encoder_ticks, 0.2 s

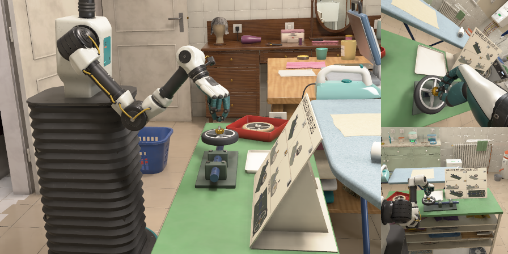R joints 38 0 104 -18 -104 20, 552 -284 149, 0 0 -100, 87 -50 0, 10, tips 15 33 124, 24 58 125, 7 57 125, -10 43 56, -22 41 51. Torso joints 281. Base. Camera 717 -1854 588, -16 95 -29, 99 15 -4
2485,2053,3236,1846,868,2275,10,15,33,124,24,58,125,7,57,125,-10,43,56,-22,41,51,281,0,0,2048

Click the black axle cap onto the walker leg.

2468,2056,3239,1851,892,2284,0,16,48,119,22,49,122,5,49,122,-11,43,55,-21,41,52,281,0,0,2048
